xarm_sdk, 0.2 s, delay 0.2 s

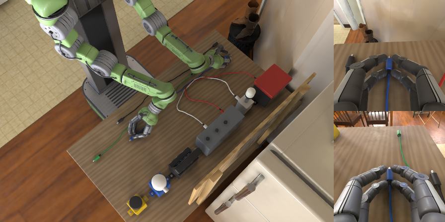R 516 -228 27, 1 -81 -58, -100 -2 0, 8, tips 18 -12 146, 18 12 147, -18 11 146, -18 -12 147. L 515 385 27, 7 81 -58, 100 -8 0, 8, tips 18 12 147, 18 -12 147, -18 -12 147, -18 12 147. Base. Camera 982 -426 1469, -29 25 -92, 68 74 -2
right.set_servo_cartesian([515.6, -228.5, 27.4, -179.7, -54.3, -89.3])
right.set_gripper_position(51)
right.move_thumb(18.3, -11.9, 146.3)
right.move_index(18.4, 11.6, 146.6)
right.move_middle(-18.4, 11.4, 146.5)
right.move_ring(-18.4, -11.7, 146.6)
left.set_servo_cartesian([514.7, 384.6, 27.4, -179.8, -54.2, 85.0])
left.set_gripper_position(51)
left.move_thumb(18.1, 11.6, 147.1)
left.move_index(18.4, -11.9, 146.7)
left.move_middle(-18.4, -11.9, 146.5)
left.move_ring(-18.4, 11.9, 146.6)
base.move(0.0, 0.0, 0.0)

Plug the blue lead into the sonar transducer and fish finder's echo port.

right.set_servo_cartesian([515.0, -232.8, 25.6, -179.9, -54.3, -89.2])
right.set_gripper_position(54)
right.move_thumb(18.3, -12.3, 146.9)
right.move_index(18.4, 12.0, 146.7)
right.move_middle(-18.4, 11.5, 146.7)
right.move_ring(-18.4, -12.1, 146.8)
left.set_servo_cartesian([514.5, 388.9, 26.5, -179.7, -54.2, 85.0])
left.set_gripper_position(53)
left.move_thumb(18.1, 10.9, 146.3)
left.move_index(18.4, -11.8, 146.7)
left.move_middle(-18.4, -11.5, 147.0)
left.move_ring(-18.4, 11.8, 147.0)
